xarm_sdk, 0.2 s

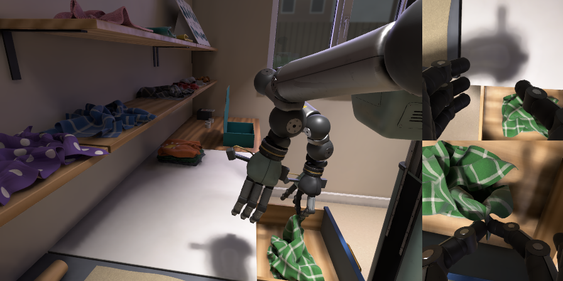R 269 34 774, 13 5 -99, 32 -95 0, 0, tips 0 -15 143, 23 89 140, 0 1 146, -23 78 145. L 449 259 922, 32 0 -95, 1 -100 0, 50, tips 0 35 145, 23 -33 146, 0 -33 147, -23 -33 146. Base. Camera 445 797 1268, 16 -93 -32, -98 -18 2
right.set_servo_cartesian([269.3, 33.7, 773.9, -180.0, -8.0, 18.8])
right.set_gripper_position(0)
right.move_thumb(0.0, -15.1, 142.9)
right.move_index(23.0, 88.8, 140.2)
right.move_middle(0.0, 1.5, 145.7)
right.move_ring(-23.0, 77.7, 144.9)
left.set_servo_cartesian([449.3, 258.6, 921.5, -179.9, -18.4, 0.4])
left.set_gripper_position(335)
left.move_thumb(0.0, 34.5, 145.2)
left.move_index(23.0, -32.9, 146.5)
left.move_middle(0.0, -32.9, 146.6)
left.move_ring(-23.0, -32.7, 146.5)
base.move(0.0, 0.0, 0.0)

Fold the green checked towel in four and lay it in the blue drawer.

right.set_servo_cartesian([269.2, 33.7, 773.8, -180.0, -8.0, 18.8])
right.move_thumb(0.0, 13.6, 127.2)
right.move_index(23.0, 89.5, 139.9)
right.move_middle(0.0, -39.9, 109.8)
right.move_ring(-23.0, 78.4, 144.3)
left.set_servo_cartesian([449.2, 258.5, 921.5, -179.9, -18.4, 0.4])
left.set_gripper_position(447)
left.move_thumb(0.0, 45.5, 148.2)
left.move_index(23.0, -51.9, 148.5)
left.move_middle(0.0, -43.9, 149.6)
left.move_ring(-23.0, -51.7, 148.5)
